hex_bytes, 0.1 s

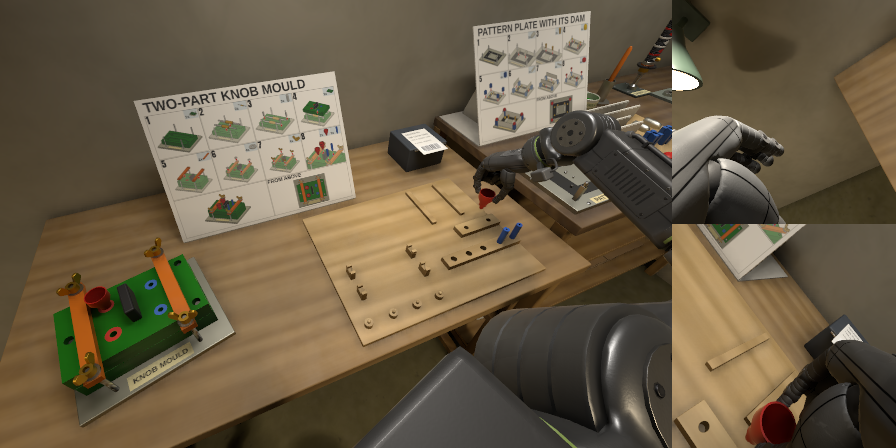R 318 431 511, 1 100 0, -63 0 78, 17, tips 12 18 104, 13 57 105, 5 36 58, -8 34 52, -18 33 47. L -532 192 40, 0 100 0, 62 0 -78, 81, tips 13 10 103, 18 -89 104, 3 -90 105, -11 -90 102, -24 -88 86. Base. Head -38 46. Camera 537, 0 72 70, 100 0 0

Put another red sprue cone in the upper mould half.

9488A97D58047FB7E0FA28008008008008008008008008008008008008008008007FB7FF802800800800000800800800800800800800800800800800800800800800800800800800800
